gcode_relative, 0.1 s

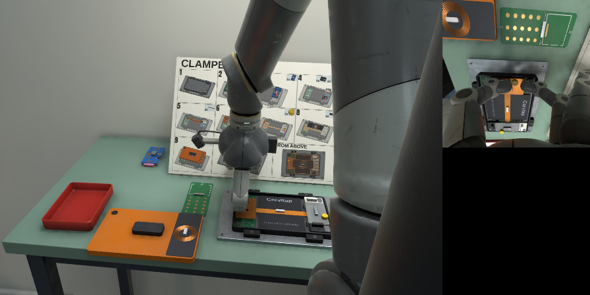R 489 -59 31, 2 -1 -100, 89 -45 2, 15, tips 0 -20 158, 30 122 159, 0 18 161, -30 124 157. Base. Camera -76 219 476, 82 -33 -46, -37 -93 2

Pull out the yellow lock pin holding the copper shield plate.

G91 G1 X0.0 Y0.0 Z0.0 A0.0 B0.0 C0.0 S8.3
M100 (thumb) 0.0 4.8 0.0
M100 (index) 0.0 -0.8 1.8
M100 (middle) 0.0 -6.1 -0.9
